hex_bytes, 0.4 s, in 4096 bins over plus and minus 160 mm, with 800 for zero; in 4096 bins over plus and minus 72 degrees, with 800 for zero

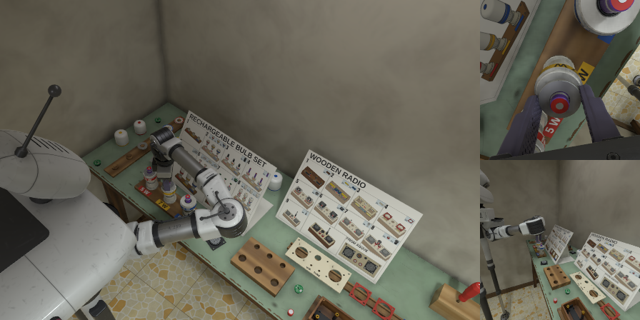R -191 1079 842, 0 100 -1, 3 -1 -100, 42. Base. Camera 1199, 5 74 67, 100 -7 0

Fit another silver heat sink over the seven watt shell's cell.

8037FC8668027FC7FF7C4800800800
